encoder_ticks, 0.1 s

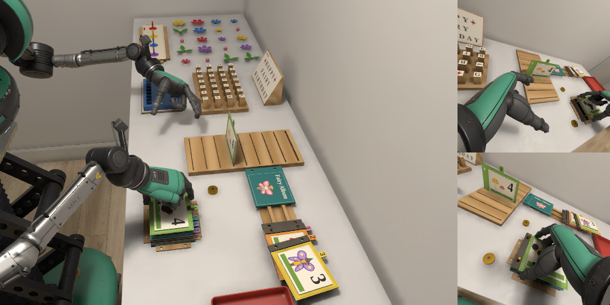R joints 39 56 -49 129 35 -65 66, 454 -110 40, -1 28 -96, 100 4 0, 59, tips 15 -4 125, 16 96 126, 6 45 63, -10 42 57, -22 41 51. L joints 2 45 1 116 84 -50 35, 475 178 87, -3 -87 -48, -99 -4 12, 96, tips 15 12 123, 24 -106 124, 6 -106 125, -10 -41 66, -22 -40 59. Torso joints 224. Base. Camera 502 -804 719, 10 78 -62, 99 -11 2
2491,2687,1487,3510,2444,1304,2794,59,15,-4,125,16,96,126,6,45,63,-10,42,57,-22,41,51,2068,2562,2061,3363,3007,1477,2441,96,15,12,123,24,-106,124,6,-106,125,-10,-41,66,-22,-40,59,224,0,0,2048

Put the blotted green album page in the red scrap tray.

2498,2687,1492,3515,2453,1295,2793,44,17,40,122,17,53,122,6,45,63,-11,42,57,-21,41,52,2068,2562,2061,3363,3007,1477,2442,96,15,12,123,24,-106,124,6,-106,125,-10,-41,66,-22,-40,59,224,0,0,2048
